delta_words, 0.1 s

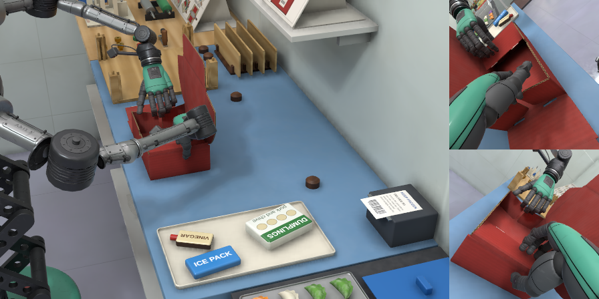R -115 903 1446, -6 96 28, -29 -28 91, 39, tips 16 21 123, 21 73 125, 4 76 124, -13 75 121, -27 76 109. L -209 924 1665, 4 100 -2, -30 3 95, 0, tips 64 -96 80, 23 -70 100, 5 -72 105, -13 -66 100, -31 -60 86. Base. Camera 975, -1 53 85, 100 1 0

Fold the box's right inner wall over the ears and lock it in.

R right 4 down 19 away 6 tipnear 6 tipright 6 close 11t499500500i500500500m500502501r500499500l500499500 L left 3 down 19 away 5 tipaway 1 tipleft 2t500500500i500499503m500500500r499497506l500500500 B500500501
